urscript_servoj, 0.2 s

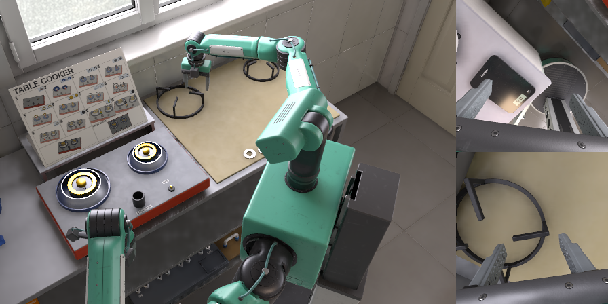R joints 90 68 -100 71 -87 80 -99, 607 -618 117, 0 0 -100, -98 -19 0, 75. L joints 101 70 -77 130 -72 105 -117, 406 310 322, 0 0 -100, 0 -100 0, 110. Torso joints 614. Base. Camera -18 764 1428, 22 -63 -75, -93 -36 3
servoj([1.5632, 1.1876, -1.7467, 1.2348, -1.5118, 1.3919, -1.7199]) # right
rq_move(81) # right
servoj([1.7567, 1.2147, -1.3375, 2.2636, -1.2540, 1.8377, -2.0426]) # left
rq_move(0) # left
set_torso([0.614])
set_base([0.000, 0.000, 0.0000])

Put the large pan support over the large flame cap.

servoj([1.5322, 1.1796, -1.7488, 1.2248, -1.5106, 1.3586, -1.7221]) # right
set_base([0.000, 0.000, -0.0004])
